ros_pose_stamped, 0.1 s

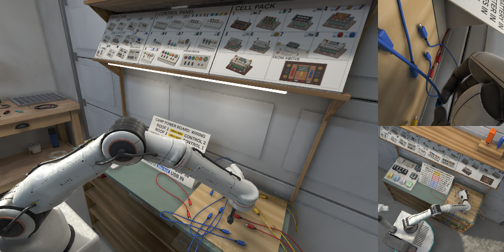R 716 -437 72, 77 -30 -56, 36 93 -1, 0, tips 24 53 154, 26 81 156, 9 64 89, -14 60 80, -31 59 72. Base. Camera 11 -547 662, 78 48 -40, 55 -83 6
pose: {position: {x: 0.7158, y: -0.4371, z: 0.0722}, orientation: {x: 0.158, y: 0.869, z: -0.091, w: 0.460}}
gripper: {position: 0.0000}
thumb: {thumb_x: 0.0245, thumb_y: 0.0529, thumb_z: 0.1541}
index: {index_x: 0.0263, index_y: 0.0807, index_z: 0.1564}
middle: {middle_x: 0.0091, middle_y: 0.0638, middle_z: 0.0894}
ring: {ring_x: -0.0142, ring_y: 0.0597, ring_z: 0.0798}
little: {little_x: -0.0310, little_y: 0.0592, little_z: 0.0723}
base: {forward: 0.0000, left: 0.0000, turn_left: 0.000}

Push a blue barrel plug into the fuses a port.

pose: {position: {x: 0.6976, y: -0.4352, z: 0.1286}, orientation: {x: 0.159, y: 0.869, z: -0.089, w: 0.460}}
thumb: {thumb_x: 0.0255, thumb_y: 0.0604, thumb_z: 0.1506}
index: {index_x: 0.0270, index_y: 0.0727, index_z: 0.1523}
middle: {middle_x: 0.0091, middle_y: 0.0641, middle_z: 0.0884}
ring: {ring_x: -0.0148, ring_y: 0.0607, ring_z: 0.0791}
little: {little_x: -0.0304, little_y: 0.0590, little_z: 0.0723}
base: {forward: -0.0001, left: -0.0001, turn_left: 0.000}
